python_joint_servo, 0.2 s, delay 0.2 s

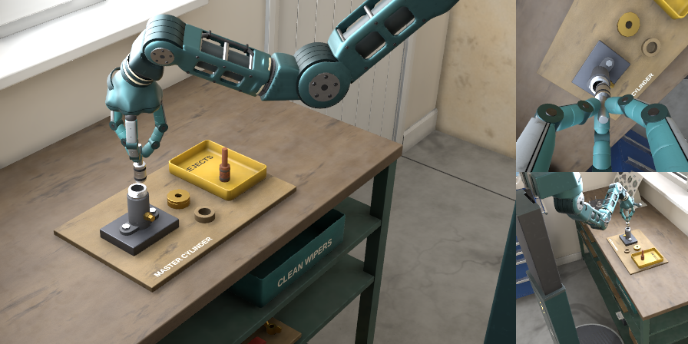R joints -33 39 74 -25 -82 -143, 566 264 188, 0 0 -100, -99 12 0, 5, tips 0 -10 152, 11 6 151, -8 5 152. Torso joints 756. Base. Camera -173 1355 979, 35 -77 -54, -90 -43 2
arm.servo_j([-0.582, 0.684, 1.296, -0.438, -1.427, -2.497])
arm.gripper.move(0.005)
arm.move_thumb(0.000, -0.010, 0.152)
arm.move_index(0.011, 0.006, 0.151)
arm.move_middle(-0.008, 0.005, 0.152)
torso.move(0.756)
base.move(0.000, 0.000, 0.000)

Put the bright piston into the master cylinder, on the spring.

arm.servo_j([-0.585, 0.687, 1.256, -0.442, -1.390, -2.476])
arm.gripper.move(0.006)
arm.move_thumb(0.000, 0.006, 0.142)
arm.move_index(-0.010, -0.006, 0.137)
arm.move_middle(0.014, -0.008, 0.136)
